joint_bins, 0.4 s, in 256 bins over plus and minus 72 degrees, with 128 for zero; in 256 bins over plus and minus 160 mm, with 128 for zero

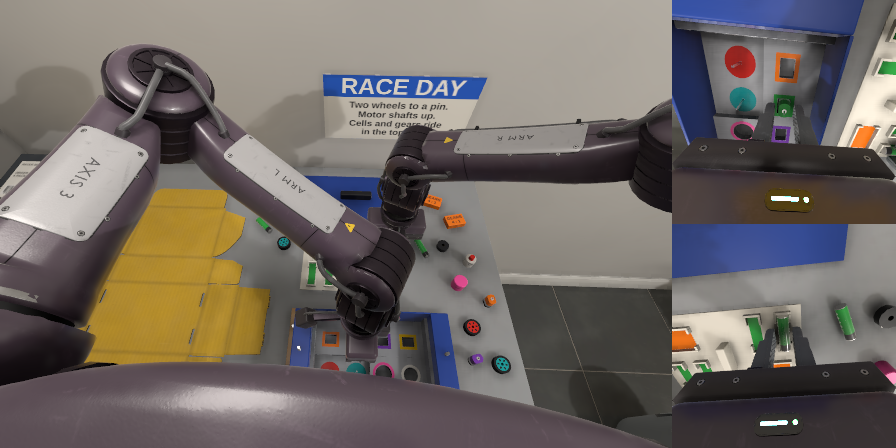R joints 92 17 -120 88 -61 3 -23, 475 -69 23, 0 0 -100, 8 -100 0, 22. L joints 91 2 -117 117 -65 -11 117, 266 -15 37, 0 0 -100, 100 9 0, 23. Torso joints 723. Base. Head 7 57. Camera 126 8 641, 54 7 -84, 12 -99 0

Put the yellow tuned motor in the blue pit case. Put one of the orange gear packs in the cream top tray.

130 132 134 128 121 130 147 50 140 143 140 138 120 141 133 54 128 128 128 128 128 128
